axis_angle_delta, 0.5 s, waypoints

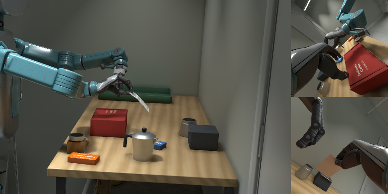R 615 -107 189, 87 -17 -45, 44 -9 89, 0, tips 14 43 123, 19 53 125, 4 54 124. L 587 35 157, 2 -34 -94, 11 93 -34, 58, tips 15 -10 124, 21 -83 126, 4 -83 125. Base. Camera 297 -1983 548, 20 96 -19, 98 -19 6

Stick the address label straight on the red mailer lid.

right position: -9.3 6.2 -1.8; rotation: -0.07 -1.00 0.05 2.2; thumb: 0.2 1.4 -0.6; index: 0.1 -1.2 -0.5; middle: 0.0 -0.5 -0.3
left position: 0.0 0.0 0.0; gripper: 5.8; thumb: 0.0 0.0 0.0; index: 0.0 -0.1 0.0; middle: 0.0 0.0 0.0
base: 0.0 0.0 0.0
